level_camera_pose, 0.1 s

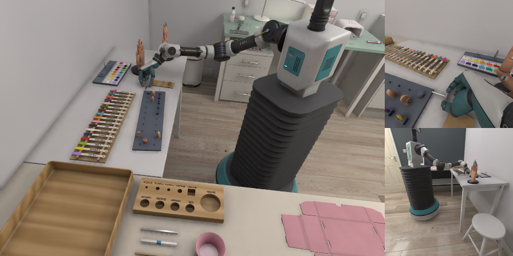R -193 721 1143, 4 80 -59, -100 -1 -8, 11, tips 15 28 124, 15 65 125, 6 43 73, -10 41 64, -22 40 58. Base. Camera 1516, 6 66 75, 100 -8 0
R452680536504580441400499492011t500500500i500500500m500500500r500500500l500500500 B500500500

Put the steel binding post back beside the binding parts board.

Ri500499500r500499502l501499501
